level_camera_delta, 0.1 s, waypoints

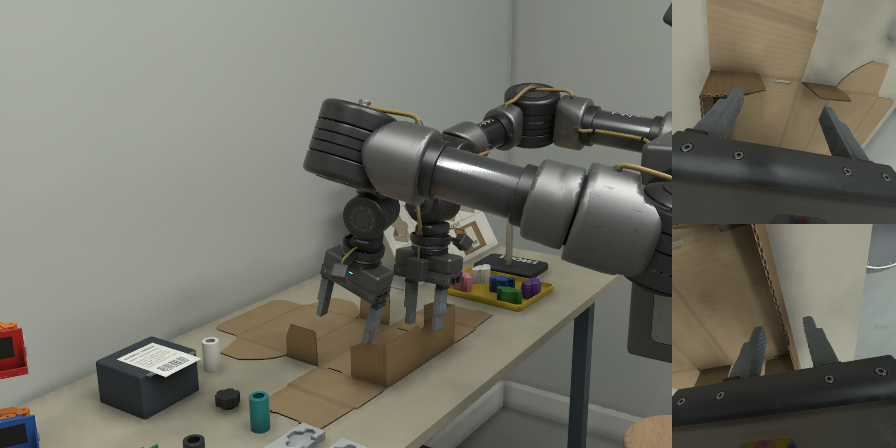R 137 524 1260, -9 99 -10, 78 0 -62, 44. L 0 505 1215, -22 96 18, -75 -29 59, 88. Base. Camera 607, -1 27 96, 100 3 0

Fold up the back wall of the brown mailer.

R499557501500499500486 L499503500500500500501 B500500500
